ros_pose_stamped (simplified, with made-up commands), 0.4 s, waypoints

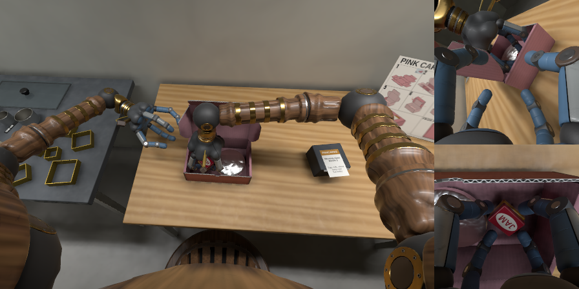R 478 67 38, -2 5 -100, 72 69 2, 65, tips 0 -43 179, 39 0 178, 0 42 179, -39 0 178. L 545 208 124, -40 -89 -23, -89 44 -15, 88, tips 0 54 179, 54 0 178, 0 -54 179, -53 0 178. Base. Camera 104 6 807, 51 2 -86, 5 -100 0
right_pose: {position: {x: 0.4784, y: 0.0674, z: 0.0378}, orientation: {x: -0.390, y: -0.920, z: -0.019, w: 0.017}}
right_gripper: {position: 0.0651}
right_thumb: {thumb_x: 0.0000, thumb_y: -0.0425, thumb_z: 0.1788}
right_index: {index_x: 0.0394, index_y: 0.0002, index_z: 0.1781}
right_middle: {middle_x: 0.0002, middle_y: 0.0422, middle_z: 0.1791}
right_ring: {ring_x: -0.0393, ring_y: 0.0001, ring_z: 0.1780}
left_pose: {position: {x: 0.5452, y: 0.2083, z: 0.1237}, orientation: {x: 0.372, y: -0.690, z: 0.377, w: 0.494}}
left_gripper: {position: 0.0880}
left_thumb: {thumb_x: 0.0000, thumb_y: 0.0535, thumb_z: 0.1793}
left_index: {index_x: 0.0535, index_y: 0.0000, index_z: 0.1783}
left_middle: {middle_x: 0.0002, middle_y: -0.0541, middle_z: 0.1785}
left_ring: {ring_x: -0.0533, ring_y: -0.0002, ring_z: 0.1785}
base: {forward: 0.0000, left: 0.0000, turn_left: 0.000}

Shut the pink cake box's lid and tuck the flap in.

right_pose: {position: {x: 0.4785, y: 0.0652, z: 0.0812}, orientation: {x: -0.390, y: -0.920, z: -0.019, w: 0.017}}
right_gripper: {position: 0.0661}
right_thumb: {thumb_x: 0.0000, thumb_y: -0.0435, thumb_z: 0.1785}
right_index: {index_x: 0.0415, index_y: 0.0002, index_z: 0.1789}
right_middle: {middle_x: 0.0002, middle_y: 0.0435, middle_z: 0.1789}
right_ring: {ring_x: -0.0418, ring_y: 0.0001, ring_z: 0.1787}
left_pose: {position: {x: 0.5452, y: 0.2083, z: 0.1237}, orientation: {x: 0.372, y: -0.690, z: 0.377, w: 0.493}}
left_gripper: {position: 0.0875}
left_thumb: {thumb_x: 0.0000, thumb_y: 0.0542, thumb_z: 0.1794}
left_index: {index_x: 0.0531, index_y: 0.0000, index_z: 0.1784}
left_middle: {middle_x: 0.0002, middle_y: -0.0535, middle_z: 0.1787}
left_ring: {ring_x: -0.0529, ring_y: -0.0002, ring_z: 0.1786}
base: {forward: -0.0001, left: 0.0000, turn_left: 0.000}
